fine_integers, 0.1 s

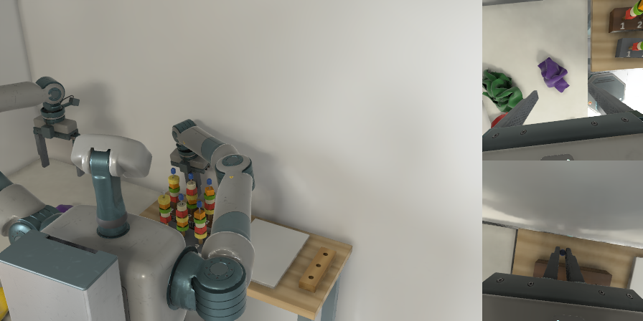R 728 180 57, 18 -1 -98, -5 -100 0, 15. L 447 495 229, 0 0 -100, 0 -100 0, 128. Base. Camera -693 -616 1090, 80 35 -49, 40 -91 1
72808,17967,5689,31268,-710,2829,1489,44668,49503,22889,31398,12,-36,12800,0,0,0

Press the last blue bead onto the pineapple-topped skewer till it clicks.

71540,17952,12279,31223,-1116,2810,0,44630,49501,22901,31401,11,-46,12800,-1,12,5
